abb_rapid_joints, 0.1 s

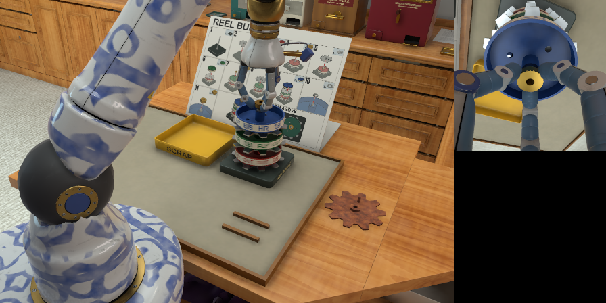R joints 24 34 39 87 -23 67 -156, 560 28 179, 0 0 -100, -100 8 0, 21, tips 0 -18 146, 16 9 146, -16 9 146. Torso joints 565. Base. Camera -165 -411 572, 69 50 -53, 59 -80 1
MoveAbsJ [23.7,34.2,39.4,87.3,-22.9,66.9,-155.6], vmax, fine, tool0;
g_MoveTo 20.5;
Set_thumb [0.0,-18.3,145.9];
Set_index [15.9,8.9,146.0];
Set_middle [-15.9,8.9,146.2];
Set_torso [564.6];
Set_base [0.0,0.0,0.0];

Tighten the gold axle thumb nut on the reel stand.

MoveAbsJ [19.6,32.6,33.0,87.2,-18.7,66.0,-130.1], vmax, fine, tool0;
g_MoveTo 5.8;
Set_thumb [0.0,-11.4,144.1];
Set_index [6.9,4.9,142.0];
Set_middle [-6.9,3.9,142.2];
